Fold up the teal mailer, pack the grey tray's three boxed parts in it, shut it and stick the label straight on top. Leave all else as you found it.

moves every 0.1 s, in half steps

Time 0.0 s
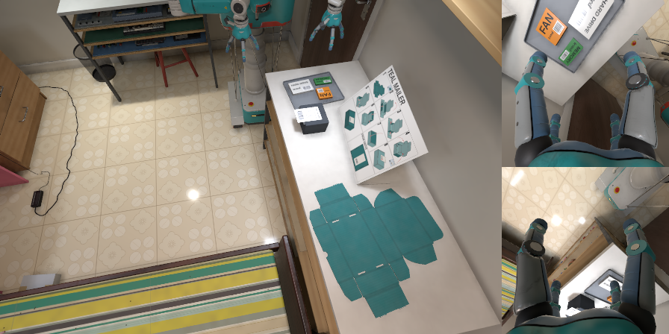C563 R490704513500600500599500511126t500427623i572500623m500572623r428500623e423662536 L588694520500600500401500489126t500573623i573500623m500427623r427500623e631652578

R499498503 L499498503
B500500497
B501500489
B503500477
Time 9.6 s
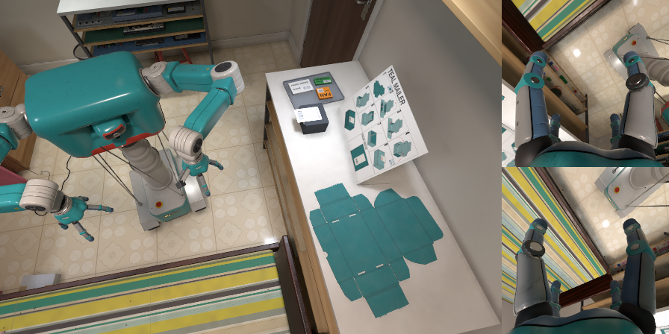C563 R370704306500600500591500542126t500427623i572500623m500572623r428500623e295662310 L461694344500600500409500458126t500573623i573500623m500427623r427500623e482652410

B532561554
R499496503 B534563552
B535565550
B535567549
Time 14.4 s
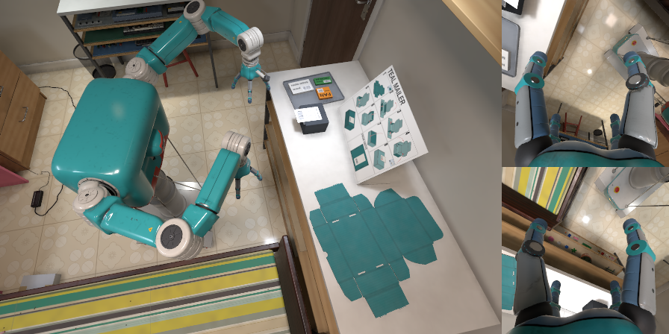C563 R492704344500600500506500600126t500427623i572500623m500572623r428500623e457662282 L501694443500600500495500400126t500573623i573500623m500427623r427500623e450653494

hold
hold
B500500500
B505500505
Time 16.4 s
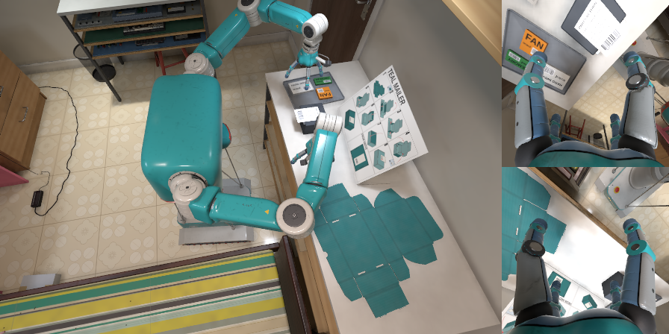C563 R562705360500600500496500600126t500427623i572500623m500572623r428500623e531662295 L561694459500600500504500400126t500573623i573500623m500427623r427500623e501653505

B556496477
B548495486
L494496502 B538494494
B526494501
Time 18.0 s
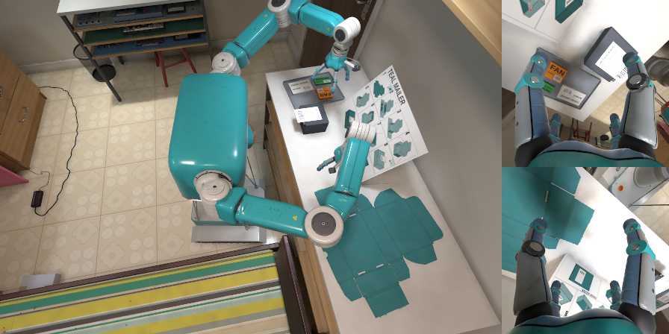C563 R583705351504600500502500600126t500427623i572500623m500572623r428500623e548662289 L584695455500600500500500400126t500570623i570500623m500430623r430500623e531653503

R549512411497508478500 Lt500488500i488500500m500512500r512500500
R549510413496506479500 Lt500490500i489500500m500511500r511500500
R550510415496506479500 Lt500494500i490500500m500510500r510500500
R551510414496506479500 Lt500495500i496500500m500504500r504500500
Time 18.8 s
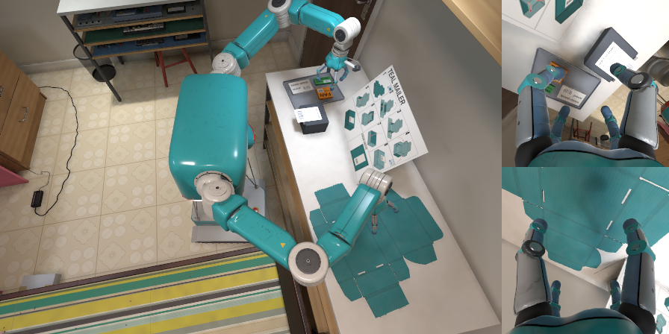C563 R606711313535593493512503599126t500427623i572500623m500572623r428500623e537666268 L584694455500600500500500400078t500550624i541500623m500459623r459500623e531653503

R551510414496506479500 Lt500500499i507500500m500493500r493500500
R550512415497508478500 Li512500500m500488500r488500500
R549512413497508478500
R550510415496506479500
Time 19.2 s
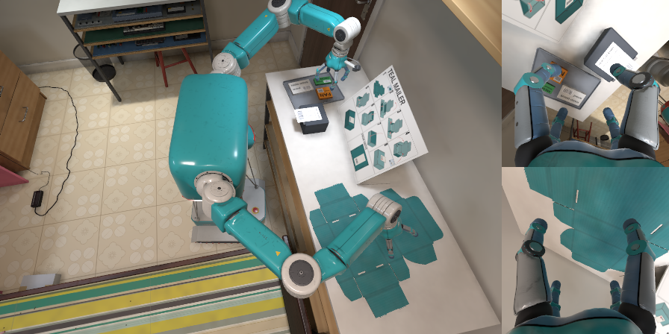C563 R618714294548587488518503598126t500427623i572500623m500572623r428500623e532669261 L584694455500600500500500400092t500553623i552500623m500448623r448500623e531653503

R550510415496506479500
R550510415497506478500
R549510413497508478500
R550512415497508478500e499514496
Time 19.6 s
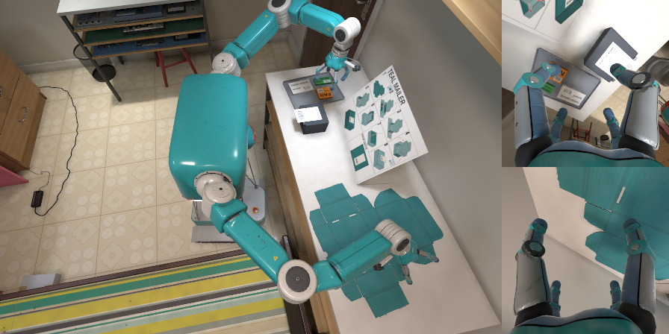C563 R629717276561578484523502597126t500427623i572500623m500572623r428500623e530674258 L584694455500600500500500400092t500553623i552500623m500448623r448500623e531653503

R551512417497506478500
R550510415496506479500
R550512415496506479500
R547510422496506479500
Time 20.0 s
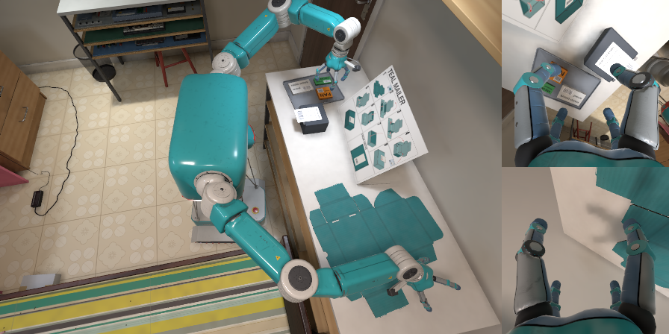C563 R641720257571567479528501596126t500427623i572500623m500572623r428500623e531678259 L584695455500600500500500400092t500553623i552500623m500448623r448500623e531653503

R528506451498504487500
hold
hold
hold
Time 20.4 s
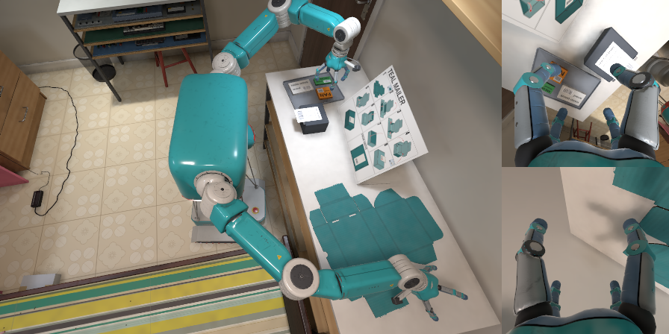C563 R643720253573565478529500596126t500427623i572500623m500572623r428500623e532681260 L584694455500600500500500400092t500553623i552500623m500448623r448500623e531653503

hold
hold
R498494501 L497496499
R498492501 L496494501
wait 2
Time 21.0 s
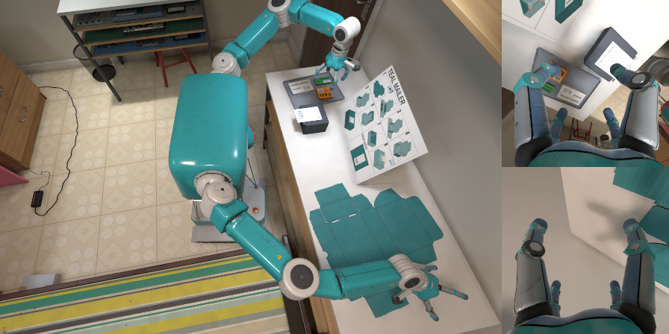C563 R643720253573565478529500596126t500427623i572500623m500572623r428500623e532680260 L584694455500600500500500400092t500553623i552500623m500448623r448500623e531652503

hold
L499498498
L498498494498502501500
L497502478494506502500
L498506456485512503500e510498489
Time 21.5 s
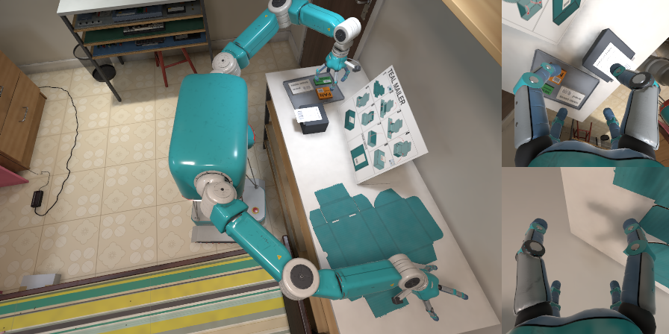C563 R643720253573565478529500596126t500427623i572500623m500572623r428500623e532680260 L584695453499600498498498400092t500553623i552500623m500448623r448500623e532653502

L495508434479518504500e512494482
L491508410470524505500e516496477
L487510389464528507500e522502471
L484506372457528507500e526500464
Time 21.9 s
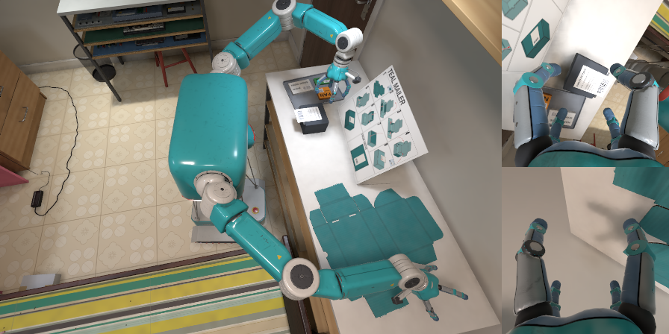C563 R643720253573565478529500596126t500427623i572500623m500572623r428500623e532680260 L582697434493597478482477404092t500553623i552500623m500448623r448500623e536652497

L478500357449526507500e528498458
R497496499 L474494347445524507500e529500453
L475488342442518507500e531500444
L479482339441512505500e529498438
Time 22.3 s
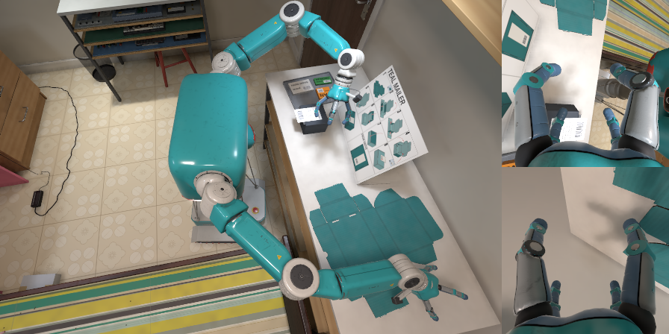C563 R643720253573565478529500596126t500427623i572500623m500572623r428500623e532680260 L578696400482581445468442425092t500553623i552500623m500447623r448500623e542652486

L485480342444504503500e527498435
L494482349448494501500e525500431
L506486360452484500500e522502431
L517496372460474497500e518502429
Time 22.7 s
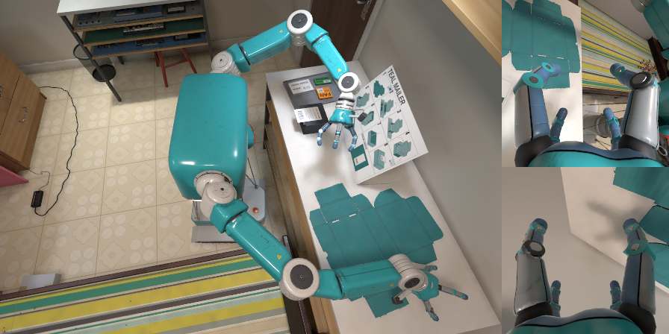C563 R643720253573565478529500596126t500427623i572500623m500572623r428500623e532680260 L577693367483555418471418451092t500553623i552500623m500447623r447500623e548651471

L529508388471466495500e513502429
L536524405481462493500e511506429
L541540423492458491500e506504429
L544552443501456490500e503504431
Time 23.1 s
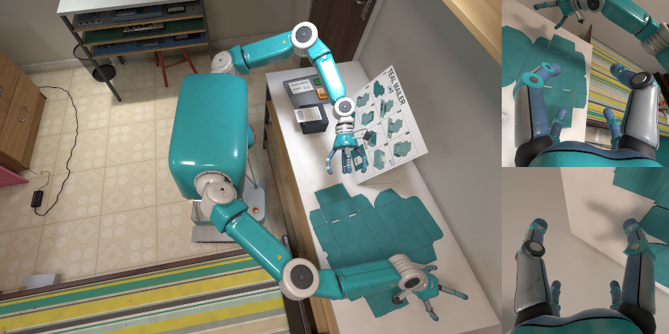C563 R643720253573565478529500596126t500427623i572500623m500572623r428500623e532680260 L585698346508542410479412457092t500553623i553500623m500447623r447500623e550652455

L543560463510458489500
L536566479518460488500
L529566493524464489500e494504444
L524562504525468491500
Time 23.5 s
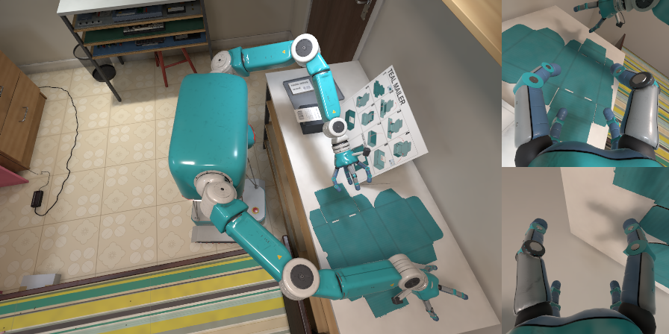C563 R643720253573565478529500596126t500427623i572500623m500572623r428500623e532680260 L594712341537550422486419442092t500553623i553500623m500447623r447500623e549653442

L518558512526474492500e493504459
L512546514522478493500e494506466
L504536514518482495500e497508473
L503524512514488496500e497504481
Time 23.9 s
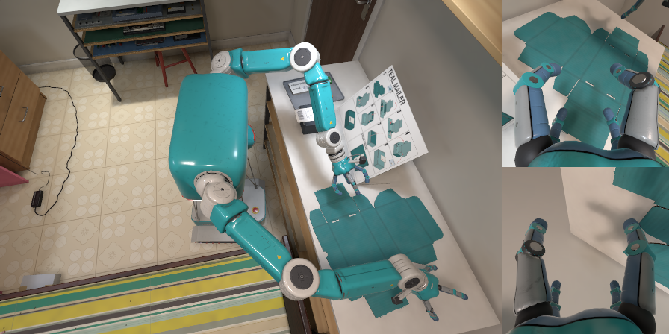C563 R643720253573565478529500596126t500427623i572500623m500572623r428500623e532680260 L598723344551560438494431428092t500553623i553500623m500447623r447500623e548654435

L500512507511494498500e497500488
Le498500494
hold
hold
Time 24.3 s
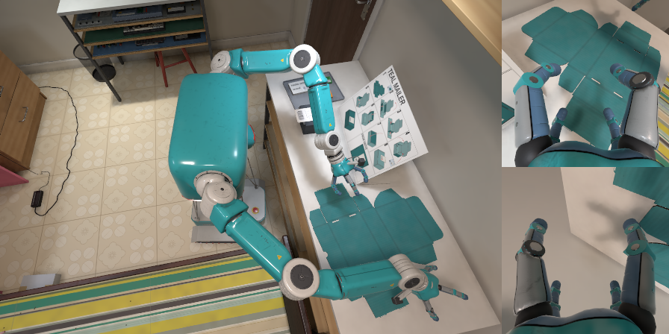C563 R643720253573565478529500596126t500427623i572500623m500572623r428500623e532680260 L598725345553562443495434425092t500553623i553500623m500447623r447500623e548654433

R514522507 L516524502
R529548515 L529548505499498498500
R531556515 L532556505
R521544510 L524544504
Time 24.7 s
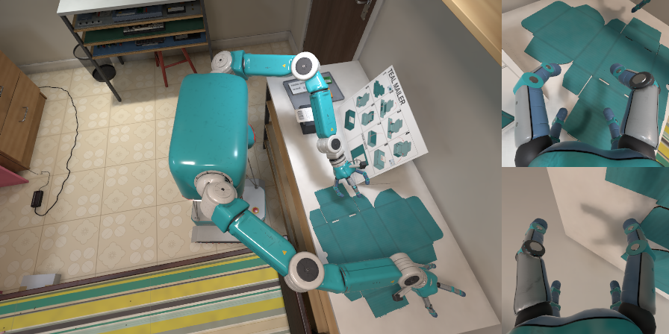C563 R648728256573565478529500596126t500427623i572500623m500572623r428500623e537685266 L604734346554562443496434425092t500553623i553500623m500447623r447500623e550662433

R508530505 L510532501
R501524502 L504524502
R501520502 L500520500498500501500
R497518499 L497518499
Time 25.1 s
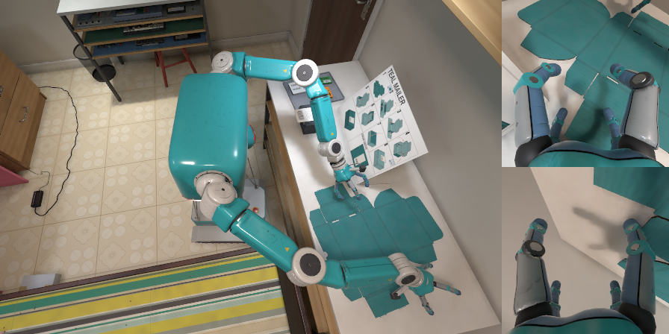C563 R650735256573565478529500596126t500427623i572500623m500572623r428500623e539689269 L605740346554561442496434425092t500553623i553500623m500448623r447500623e551668432

R486510504 L489510498
R475504509 L480506494m500497500
R467502505500502500500i503500499 L473504491500502500500m500494500
R463500498500504500500i505500498 L468502492498504501500m500493500
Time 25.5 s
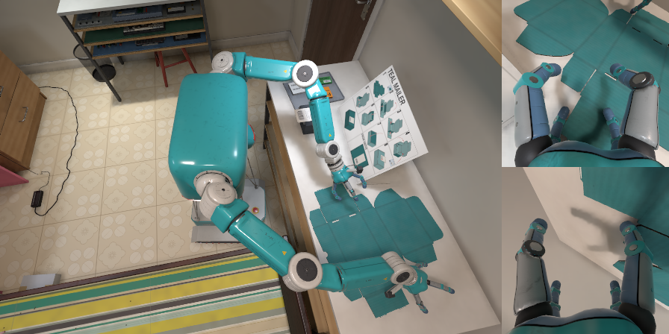C563 R646736257573564478529500596126t500427623i568500625m500572623r428500623e536689264 L602741345554561442495434425087t500553623i553500623m500453623r447500623e551669433

R455500493500504500500i507500498 L466502496498504501500m500491500
R450500490500506500500i508500497e463484462 L463502498499506503500m500490500
R446500490500506500500 L457502500499506503500m500489500
R443500494500506500500i509500496 L456502502498506501500m500488500
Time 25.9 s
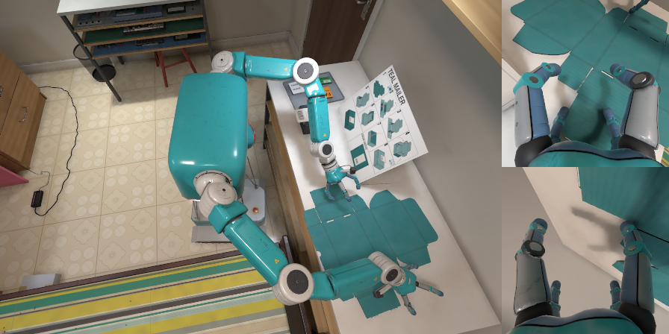C563 R637736256573564475533500595126t500427623i569500625m500572623r428500623e528686256 L597741345552561441492434425088t500553623i553500623m500452623r447500623e552669435

R441500498500506500500i509500496 L457504507498506501500
R440502499500506500500i510500496 L456504510499506503500m500488499
R441502501501506502500i509500496 L457504511499506503500m500487499
R443502504501506502500i510500495 L458504513499506503500m500486499
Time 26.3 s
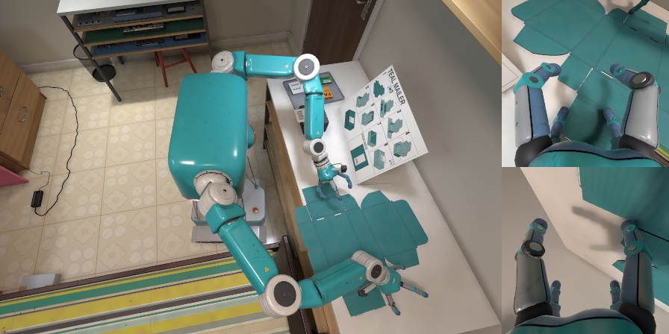C563 R624736256572564472537500593126t500427623i570500624m500572623r428500623e519683249 L587741346550561438488434426089t500553623i553500623m500451623r447500623e553669439

R443502508498506501500 L459504515499506503500
R442502509498506501500i510500495 L459504517499506503500m500485498
R444502510500506500500i510500495 L462506518499504503500m500485498
R450502511 L466506517499504503500m500484498
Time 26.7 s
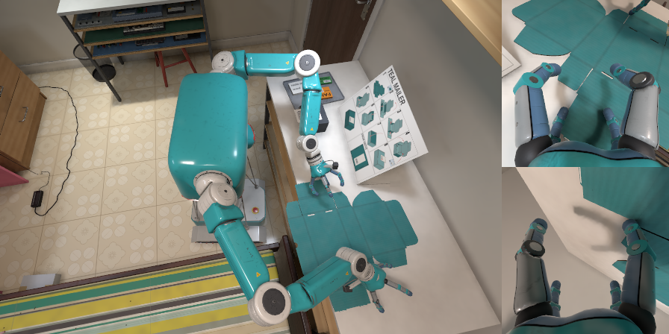C563 R612735257570564468541500591126t500427623i572500623m500572623r428500623e512681245 L580741350547561436485434426090t500553623i553500623m500450624r447500623e554668444

R458504513501504502500i510500495 L470506517
R466500510 L477502515501502504500m500484497
R480486506 L485490510m500483497
R493470500 L493474504499500503500
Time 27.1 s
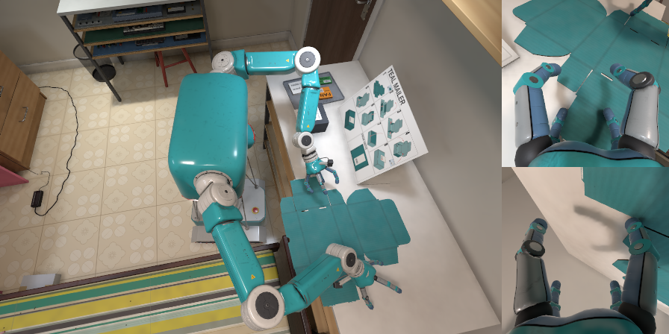C563 R606735259569565467543500590126t500427623i577500621m500572623r428500623e508679244 L575740352545561435484434426094t500553623i553500623m500445623r447500623e554667447

R502458499i505500498 L498462501m500487498
R502458499i496500503 L500460500m500501500
R499474498i492500504 L498472501m500510502
Lm500512502
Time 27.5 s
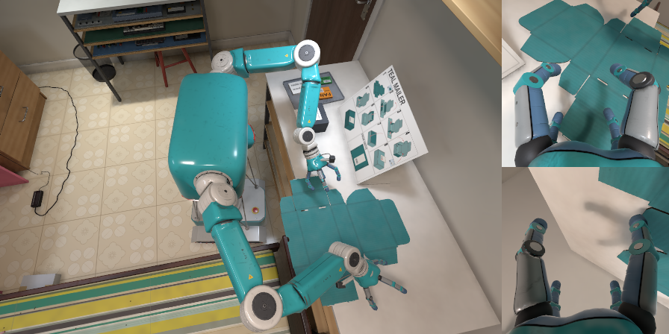C563 R606728259569565467543500590126t500427623i577500621m500572623r428500623e507676243 L575734352545561435485434427101t500553623i553500623m500438622r447500623e552661447

R500496500 Lm500509501
Ri498500501
hold
R498488501 L500488500
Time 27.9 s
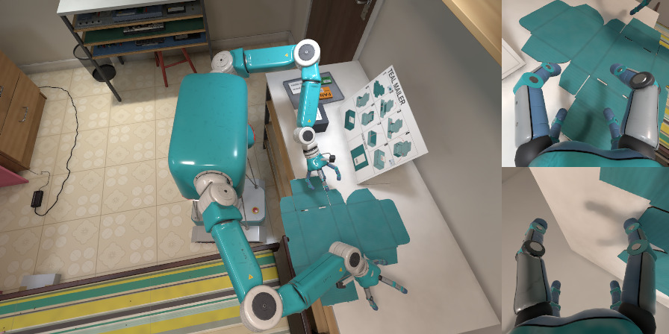C563 R606728259569565467543500590126t500427623i573500623m500572623r428500623e507676243 L575733352545561435485434427093t500553623i553500623m500447623r447500623e552661447

R498470501e497492499 L500472500e492462491
R497454499499502498500e494484499 L497456499e487438484
R496444498e494476499 L496444498e485426484
R498448501e496476501 L498448501e486432485
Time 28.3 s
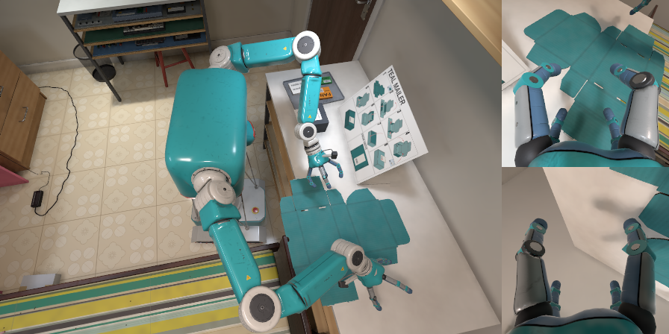C563 R606719259569564467543500590126t500427623i573500623m500572623r428500623e507672243 L575725352545561435485434427093t500553623i553500623m500447623r447500623e550649445

R500450500e496474501 L498450501e487436487
R498456501e496474501 L497454499e490444488
R497456499e496474501 L497454499e490446488
R499458498e496478501 L498458501e490446488
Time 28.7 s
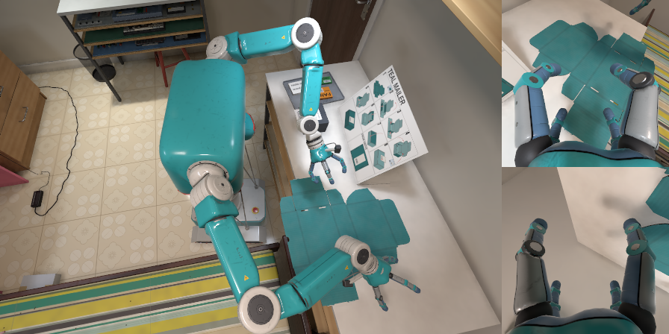C563 R606709259569564467543500590126t500427623i573500623m500572623r428500623e506667243 L575715352545561435485434427093t500553623i553500623m500447623r447500623e547636442

R500466500e498484501 L498466501e493454486
R498482501e498496501 L500482500e496472486
Re498506501 Le497490492
L498500501
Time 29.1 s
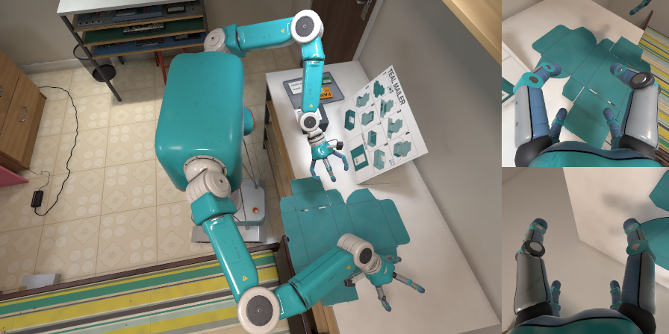C563 R606706259569564467543500590126t500427623i573500623m500572623r428500623e506665243 L576711352545561435485434427093t500553623i553500623m500447623r447500623e546629440

hold
hold
hold
Le507512510
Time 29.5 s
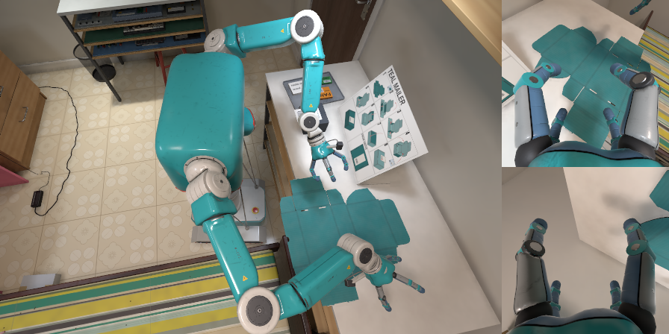C563 R606705259569564467543500590126t500427623i573500623m500572623r428500623e505665243 L575711352545561435485434427093t500553623i553500623m500447623r447500623e546629440

Le515528526
Le519542536
Le519550536
Le517554537
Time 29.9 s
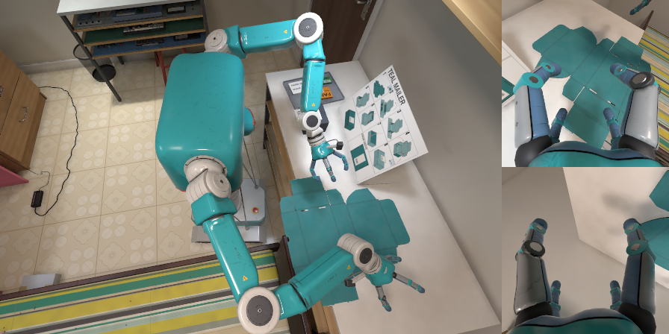C563 R606705259569564467543500590126t500427623i573500623m500572623r428500623e505665243 L575711352545561435485434427093t500553623i553500623m500447623r447500623e549637446

Le515558533
Le513566535
R483504504501494502500t500507500i493500500m500494500r506500500 L500502493499504498500e509558521
R446522512501480502500t500512500i488500500m500488500r512500500 L498518475501510494500e505536485
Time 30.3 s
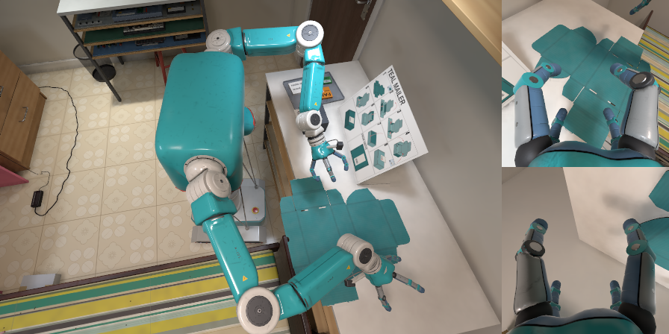C563 R605706259569564468542500591126t500429623i571500623m500571624r429500624e504665243 L576711352545561435484434427093t500553623i553500623m500447623r447500623e552649453

R412534519501468504500t500511500i489500500m500489500r511500500 L494532458505516492500e500524460
R397538522501464504500t500509499i490500499m500490499r510500499 L493536452505520492500
R398540526501464504500t500506500i491500500m500491500r509500500 L495538456505520492500
R400540527501464504500t500505500i496500500m500496500r504500500 L498538456505518492500
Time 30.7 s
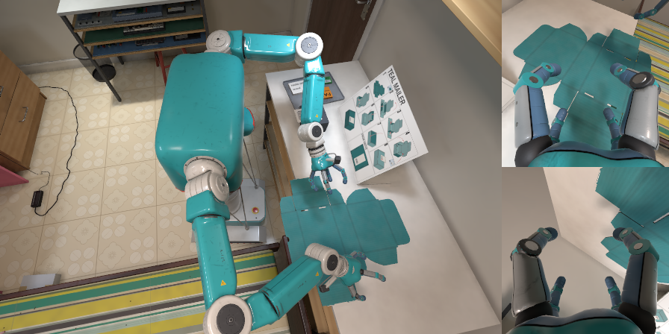C563 R585714265573566486518501598100t500443623i556500623m500556623r444500623e487655238 L575720342539561431471437428093t500553623i553500623m500447623r447500623e552654443

R401540524501464504500t500502500i497500500m500497500r503500500 L495536453503518491500
R400540522502464506500t500508501i480500499m500480499r520500499 L494536454503520491500
R403540523502464506500t500501500i498500500m500498500r502500500 L496536457503518493500
R410538523501466504500t500505500i493500500m500492500r508500500 L498534461503516493500
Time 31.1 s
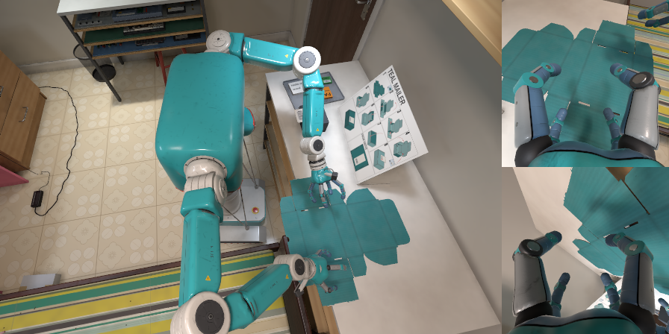C563 R564724270572569505491501600083t500449624i545500623m500545623r455500623e477642239 L574728332533561428457442431093t500553623i553500623m500447623r447500623e550658433

R416534521502470503500t500498499i508500500m500508500r492500500 L499532462504514495500
R422532520501472502500 L502530470502508496500
R428530518500474500500 L505528478501504497500
R438532519502478496500 L505528485
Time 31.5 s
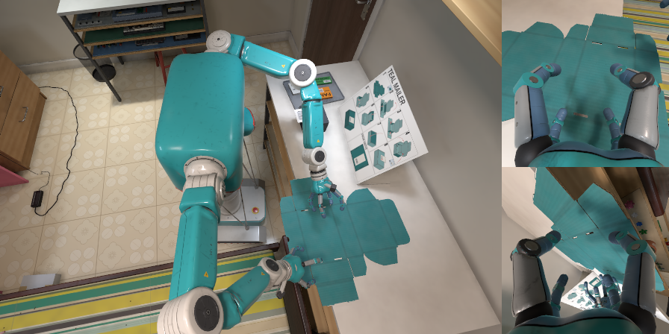C563 R547732275568571521470500596091t500447623i552500623m500552624r448500624e474636240 L575735326529561427451444433093t500553623i553500623m500447623r447500623e546663424

R454536521506484487500 L503524491
R473540525509490477500 L499522496
R498540525511496476500 L499520498
R520536523508498483500 L500520500
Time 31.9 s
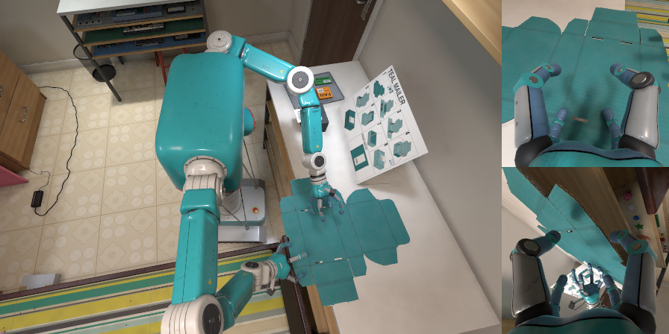C563 R541740280574560530463499593092t500447623i552500623m500552623r448500623e474647237 L575741324529561427450444434093t500553623i553500623m500447623r447500623e545668422

R539520520503498491500 L500518500
R543500515501500497500 L498520501e496526501
R529476507496500505500 L497520499r497500500e496522501
R516458502495500510500 Lm500496501r496500501e497522502
